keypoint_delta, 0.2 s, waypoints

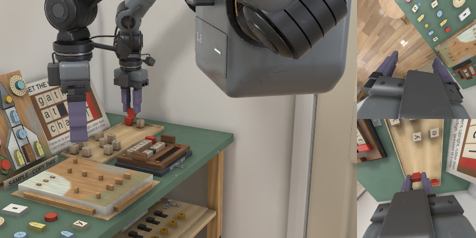R -143 493 1648, 0 100 1, -88 0 47, 27. L -181 319 956, 0 100 0, -19 0 98, 94. Base. Camera 587, 0 31 95, 100 0 0

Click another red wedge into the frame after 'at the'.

R530500455476500511523500486 L500500500 B500500500
